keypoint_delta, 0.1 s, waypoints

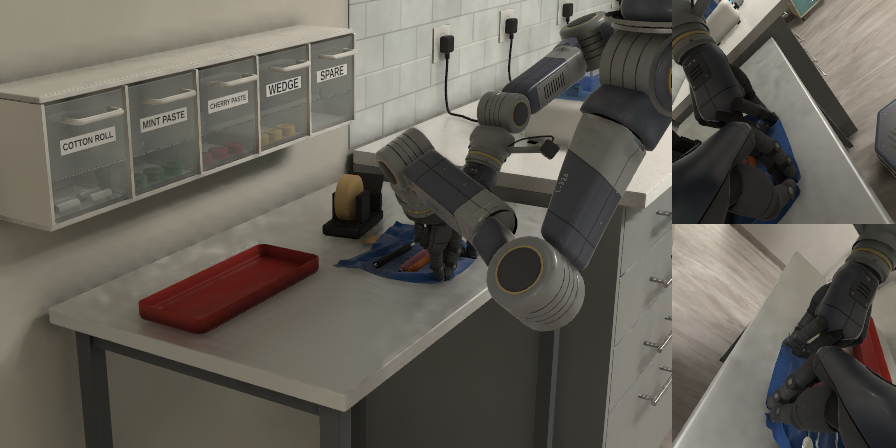R 212 567 1581, -2 100 3, -61 1 -79, 0, tips 14 38 126, 25 46 124, 7 50 126, -10 42 57, -22 41 51. L 158 569 1488, -3 100 3, -48 1 -88, 0, tips 16 -42 122, 23 -54 124, 6 -55 124, -10 -43 56, -22 -42 51. Base. Camera 1443, 0 31 95, 100 1 0

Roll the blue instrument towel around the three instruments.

R454468532552494466552494466t503521494i498496498m499491496r500500500l500500499 L454473529552493458556495466t501494498i499504499m500503499r500500500l501501501 B500500500
